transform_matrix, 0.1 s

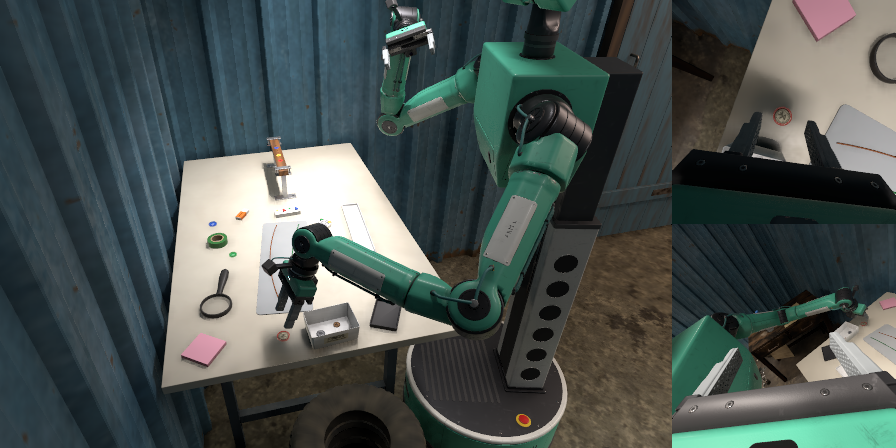R 349 -98 554, -1 96 -28, 94 -9 -34, 110. L 644 379 73, 34 18 -92, 47 -88 0, 54. Camera 459 1165 851, 6 -83 -55, -100 -6 -2
right matrix: 0.353 0.935 -0.012 0.349 0.265 -0.088 0.960 -0.098 0.897 -0.343 -0.279 0.554; gripper: 0.110
left matrix: 0.816 0.468 0.341 0.644 0.433 -0.884 0.176 0.379 0.383 0.004 -0.924 0.073; gripper: 0.054

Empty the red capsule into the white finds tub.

right matrix: 0.353 0.936 -0.012 0.350 0.265 -0.087 0.960 -0.098 0.898 -0.342 -0.278 0.554
left matrix: 0.816 0.468 0.340 0.645 0.433 -0.884 0.176 0.379 0.383 0.004 -0.924 0.073
